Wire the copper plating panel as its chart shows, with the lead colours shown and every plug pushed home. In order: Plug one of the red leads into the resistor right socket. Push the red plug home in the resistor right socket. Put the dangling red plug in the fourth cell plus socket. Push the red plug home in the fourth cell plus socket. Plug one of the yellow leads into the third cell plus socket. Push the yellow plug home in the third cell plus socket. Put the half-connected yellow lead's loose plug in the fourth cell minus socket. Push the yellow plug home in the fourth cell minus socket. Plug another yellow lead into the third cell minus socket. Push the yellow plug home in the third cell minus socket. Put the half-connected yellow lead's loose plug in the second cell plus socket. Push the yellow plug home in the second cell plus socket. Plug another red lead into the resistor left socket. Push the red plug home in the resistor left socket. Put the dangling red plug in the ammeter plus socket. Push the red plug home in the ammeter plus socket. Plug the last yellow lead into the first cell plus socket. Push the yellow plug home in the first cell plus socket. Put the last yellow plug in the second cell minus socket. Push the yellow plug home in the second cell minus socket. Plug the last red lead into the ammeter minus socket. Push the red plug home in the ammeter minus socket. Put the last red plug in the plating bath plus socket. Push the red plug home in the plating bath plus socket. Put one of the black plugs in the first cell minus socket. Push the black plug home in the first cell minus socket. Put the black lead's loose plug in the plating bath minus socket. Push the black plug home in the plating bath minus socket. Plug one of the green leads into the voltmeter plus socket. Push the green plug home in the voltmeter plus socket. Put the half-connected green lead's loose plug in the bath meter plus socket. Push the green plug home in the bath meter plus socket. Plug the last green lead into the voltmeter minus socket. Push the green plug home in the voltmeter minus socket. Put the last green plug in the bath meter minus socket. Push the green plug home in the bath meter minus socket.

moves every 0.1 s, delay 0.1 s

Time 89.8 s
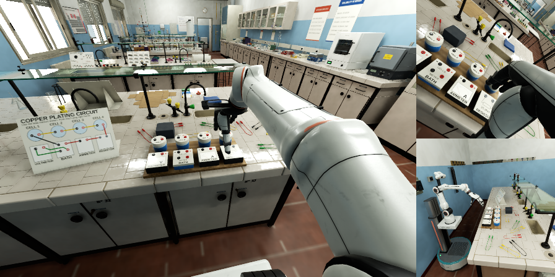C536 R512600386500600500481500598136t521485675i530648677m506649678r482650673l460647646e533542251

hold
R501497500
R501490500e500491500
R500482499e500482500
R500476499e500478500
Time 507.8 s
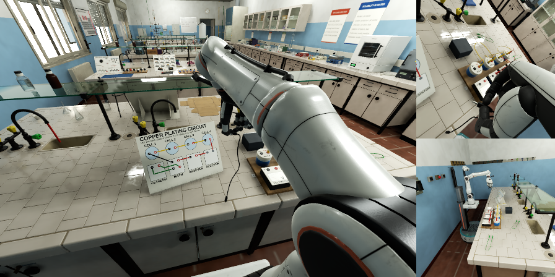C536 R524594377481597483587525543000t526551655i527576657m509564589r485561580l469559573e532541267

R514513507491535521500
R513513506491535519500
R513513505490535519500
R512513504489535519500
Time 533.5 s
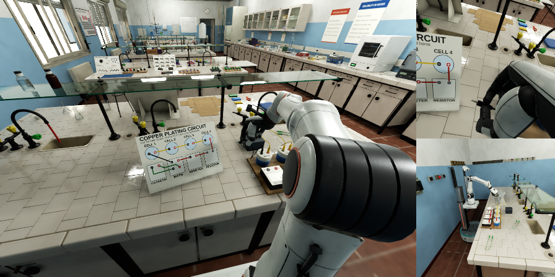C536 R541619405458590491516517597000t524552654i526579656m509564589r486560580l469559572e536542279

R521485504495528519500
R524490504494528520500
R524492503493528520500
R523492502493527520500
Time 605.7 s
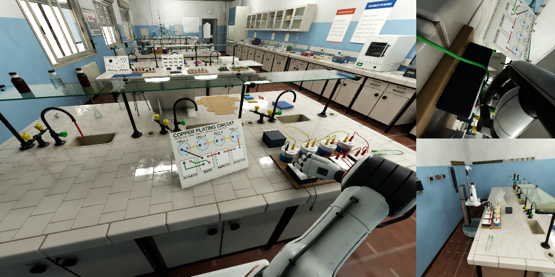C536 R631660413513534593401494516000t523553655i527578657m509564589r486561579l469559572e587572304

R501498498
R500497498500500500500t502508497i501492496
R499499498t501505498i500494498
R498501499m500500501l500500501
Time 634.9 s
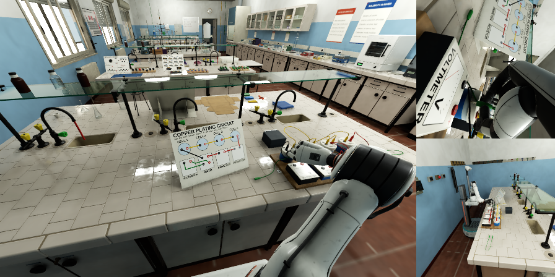C536 R624653421513547587402493518000t525553654i526580657m509564589r485561579l469559572e580566306

R509494484
R510491485
R510490487
R509489492
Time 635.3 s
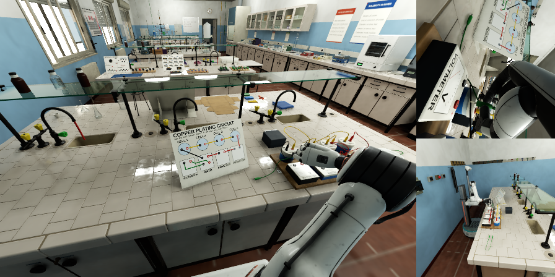C536 R629650414513547588402493518000t525553654i526580657m509564589r485561579l469559572e581565303

R507490496
R504493498
hold
hold
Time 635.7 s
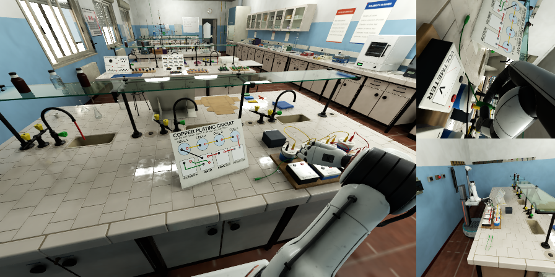C536 R631647413512547587402492518000t525553654i526580657m509564589r485561579l469559572e581565302

hold
R499501499
R500503499
R500504499
R500504499
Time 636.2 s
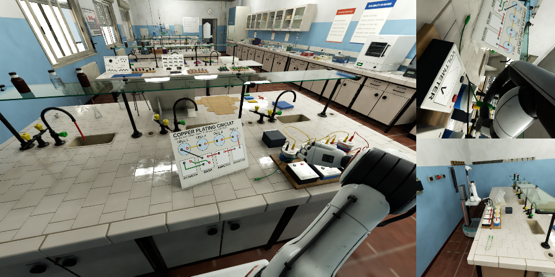C536 R631649413512547587402493518000t525553654i526580657m509564589r485561579l469559572e582566302

R499504499500500499500
R499505500
R499504500
R500504499
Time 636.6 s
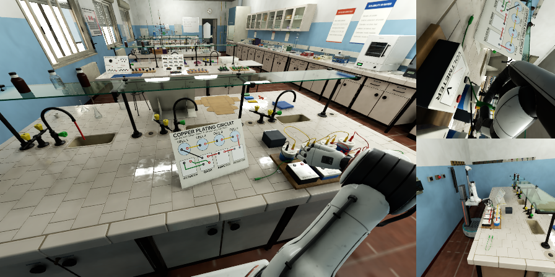C536 R631651414513547587402493518000t525553654i526580657m509564589r485561579l469559572e583566303

R500505499
R499505499
R499505499
R499504499
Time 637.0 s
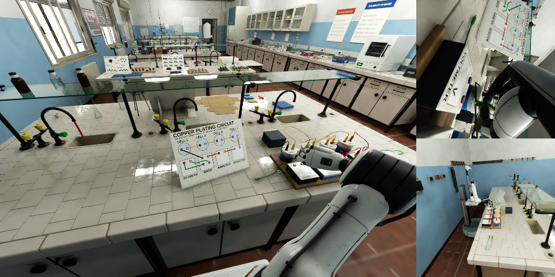C536 R632653413513547587402493518000t525553654i526580657m509564589r485561579l469559572e583567303

R499505499
R499505499
R499504499
R499503500500500499500
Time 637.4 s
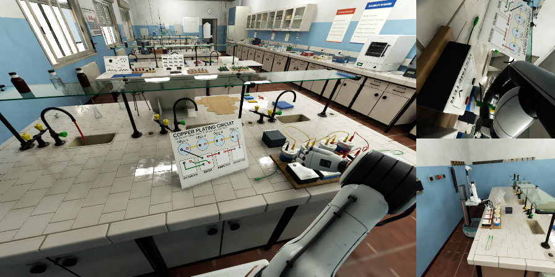C536 R632656413513547587402493518000t525553654i526580657m509564589r485561579l469559572e584568304

R499503500
R499502499
R499503499
R499503499
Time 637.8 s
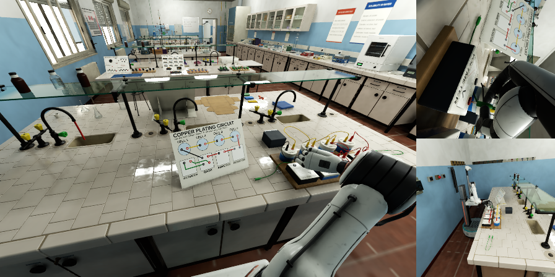C536 R632657414513547588402494518000t525553654i526580657m509564589r485561579l469559572e584569304

R499499499
hold
hold
hold
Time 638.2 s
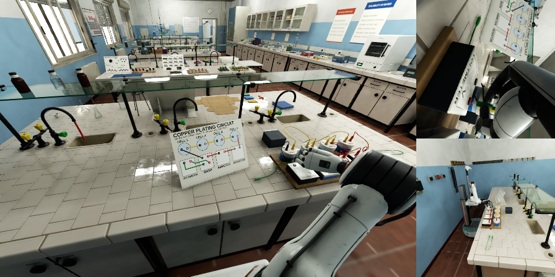C536 R632656413513547587402494518000t525553654i526580657m509564589r485561579l469559572e584568304

hold
hold
R499498500
R499496500
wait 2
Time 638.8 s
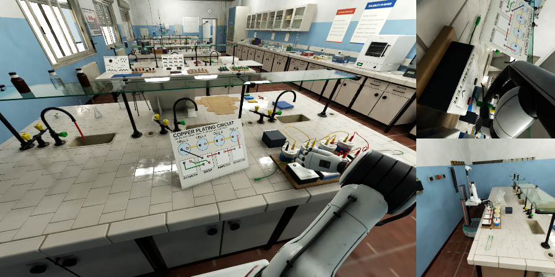C536 R632656414513547587402494518000t525553654i526580657m509564589r485561579l469559572e584568304

hold
hold
R500498498
R500498496
R500500497
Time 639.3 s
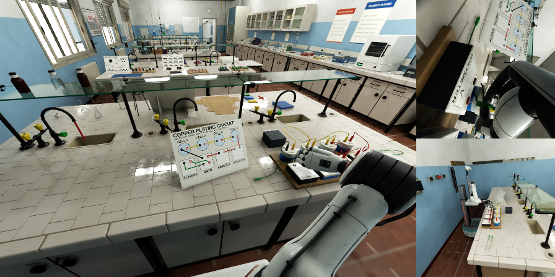C536 R632656413513547587402494518000t525553654i526580657m509564589r485561579l469559572e584568303

R499502499
R499503500
R499502499
R499502499
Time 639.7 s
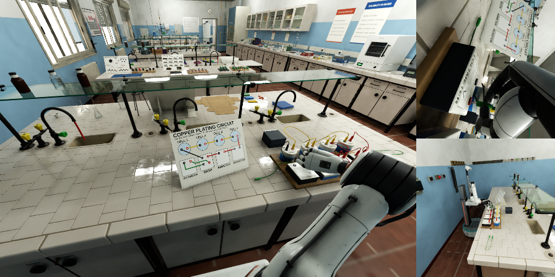C536 R632657413513547587402494518000t525553654i526580657m509564589r485561579l469559572e584568304

R499502499
hold
R499502499
hold
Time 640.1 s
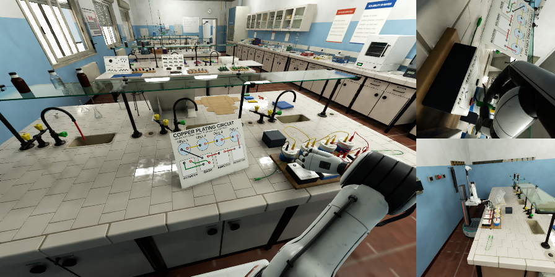C536 R632658413513547587402494518000t525553654i526580657m509564589r485561579l469559572e585569304

R499501500
R499499500
hold
hold
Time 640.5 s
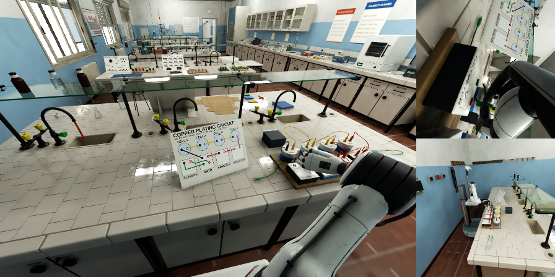C536 R632658413513547587402494518000t525553654i526580657m509564589r485561579l469559572e585569304

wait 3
Rt501508496i502492495
R499501499
R499502499
R499504499
R499506500
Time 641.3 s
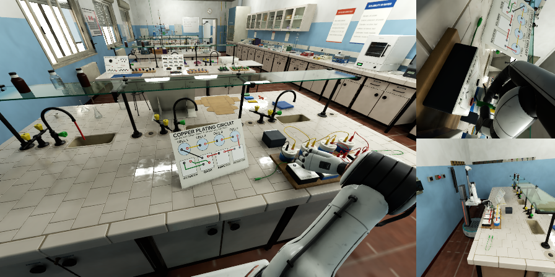C536 R632658413513547587402494518000t525553654i526580656m509564589r485561579l469559572e585569304

R499507500
R499505500
R499504499500500500500
hold
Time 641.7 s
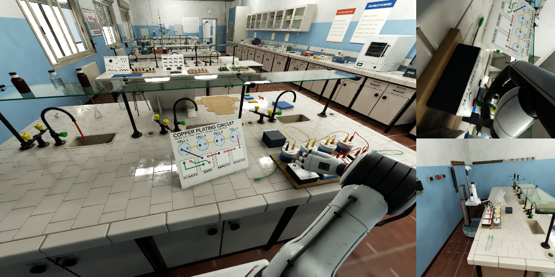C536 R632659413513547587402494518000t523553654i526580656m509564589r485561579l469559572e585570304

hold
R499502499t501503498i500496498
R499501499t501500500i500499500
R499500500t500499500i500501500
R499497500t500499500i500502500
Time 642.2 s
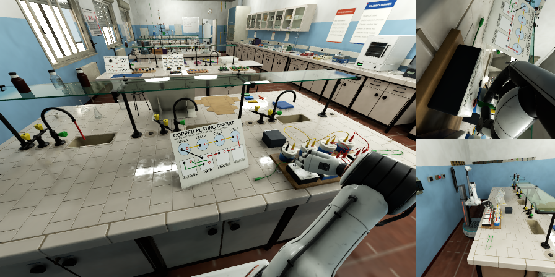C536 R632660413513547587402494518000t523552654i526581656m509564589r485561579l469559572e585570304

R499491498t500498500
R498484497t500499500
R498481496
R498482497t501500500i500501500m500499505r500499502l500499502
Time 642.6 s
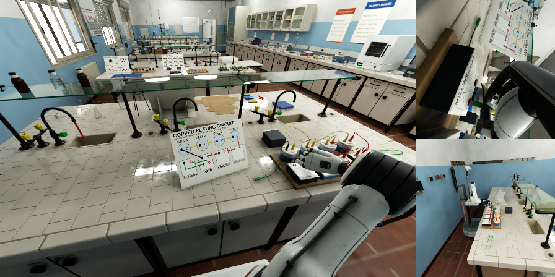C536 R631654412513547587402494518001t523551654i526582656m509564589r485561579l469559572e583567303

R499488498t501499500m500498510r500497509l501497508
Rt501499501m500498511r501499507l500498505
Ri500501501m500499509r501499504l501497505
Rm500499504r500500503l501498504
